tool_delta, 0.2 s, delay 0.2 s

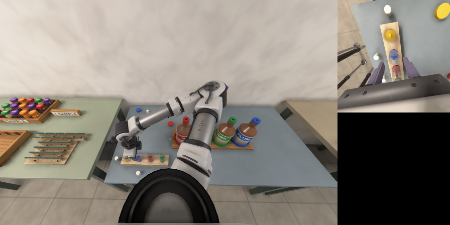R -178 603 244, 0 100 1, -5 -1 100, 51. Base. Head 0 48. Camera 1464, 0 74 67, 100 0 0

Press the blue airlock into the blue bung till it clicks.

R499500537500500500500 B500500500 E500500
